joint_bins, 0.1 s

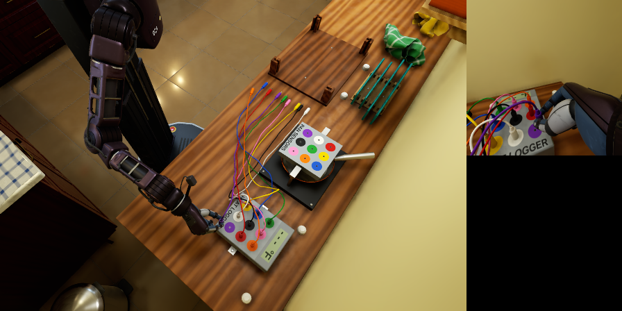R joints -19 43 39 88 50 -41 52, 400 -575 134, 66 25 -71, 38 -93 2, 3, tips 13 27 104, 13 48 106, 5 37 55, -8 35 50, -18 35 44. Torso joints 799. Base. Camera 476 -764 942, -7 46 -89, 99 12 -2

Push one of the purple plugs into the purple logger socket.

134 126 124 121 130 133 127 0 128 128 128 128 128 128 128 128 128 128 128 128 128 128 128 128 128 128 128
